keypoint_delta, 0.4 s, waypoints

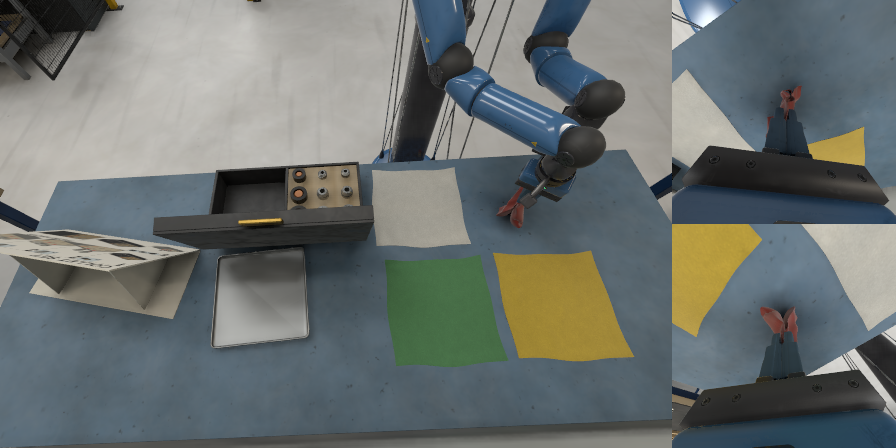R 451 669 410, 10 99 13, -83 1 56, 4. L 504 671 487, -4 100 -7, 83 -1 -55, 5. Base. Camera 788, -3 89 46, 100 4 0

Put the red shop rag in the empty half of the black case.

R420431546516489427535499431 L455435511502486445521495450 B500500500
